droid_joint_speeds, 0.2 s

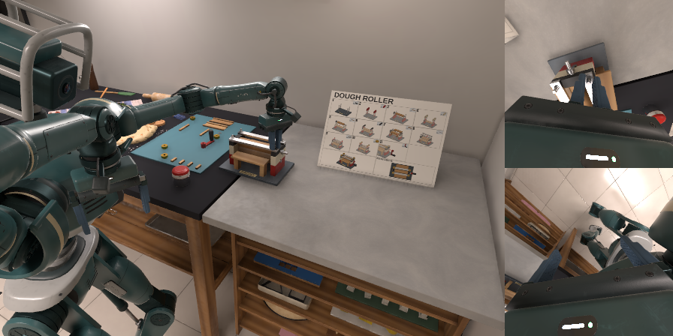R joints 152 40 -104 140 -37 77 -36, 199 -120 1133, 0 -1 -100, -84 -54 1, 110. L joints 90 45 -76 62 -96 102 -43, 571 373 1036, 1 0 -100, -86 -51 0, 14. Torso joints 403. Base. Camera 469 -648 1573, 2 85 -52, 100 -2 0

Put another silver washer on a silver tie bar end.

[0.00, 0.00, 0.00, 0.00, 0.00, 0.00, 0.00, 0.00, 0.00, 0.00, 0.00, 0.00, 0.00, 0.00, 0.00, 0.90, 0.000, 0.000, 0.000, 0.00]
